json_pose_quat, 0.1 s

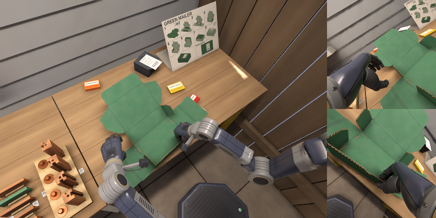R 467 6 46, -21 -1 -98, 98 6 -21, 0, tips 17 40 124, 22 53 126, 4 53 124, -13 51 122, -27 50 110. L 596 255 146, 20 -28 -94, -92 29 -28, 42, tips 15 -18 125, 22 -76 125, 4 -75 125, -13 -75 121, -27 -78 110. Base. Camera 330 335 896, 33 -39 -86, -67 -74 7
{"right": {"position": [0.467, 0.006, 0.046], "rotation": [0.074, -0.681, -0.725, 0.077], "gripper": 0.000, "thumb": [0.017, 0.040, 0.124], "index": [0.022, 0.053, 0.126], "middle": [0.004, 0.053, 0.124], "ring": [-0.013, 0.051, 0.122], "little": [-0.027, 0.050, 0.110]}, "left": {"position": [0.596, 0.255, 0.146], "rotation": [0.002, 0.571, -0.802, 0.173], "gripper": 0.042, "thumb": [0.015, -0.018, 0.125], "index": [0.022, -0.076, 0.125], "middle": [0.004, -0.075, 0.125], "ring": [-0.013, -0.075, 0.121], "little": [-0.027, -0.078, 0.110]}, "base": [0.000, 0.000, 0.000]}

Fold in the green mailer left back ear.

{"right": {"position": [0.467, 0.004, 0.041], "rotation": [0.075, -0.682, -0.723, 0.080], "thumb": [0.017, 0.068, 0.112], "index": [0.019, 0.036, 0.119], "middle": [0.005, 0.049, 0.123], "ring": [-0.012, 0.046, 0.120], "little": [-0.027, 0.049, 0.110]}, "left": {"thumb": [0.015, -0.018, 0.124]}}
